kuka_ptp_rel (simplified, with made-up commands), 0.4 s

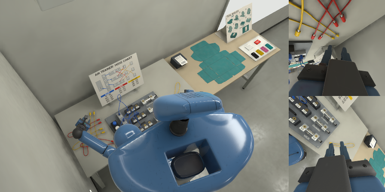R joints 31 -2 142 37 -109 -82, 434 -279 255, 60 30 -74, 79 -37 50, 22. L joints 44 8 97 43 -81 84, 527 439 107, 71 -25 -66, 62 65 43, 33. Torso joints 702. Base. Camera -262 286 1586, 49 -20 -85, -32 -95 4

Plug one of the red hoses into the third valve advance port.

L: PTP_REL {A1 0.73, A2 3.03, A3 -8.27, A4 1.10, A5 3.34, A6 20.02}
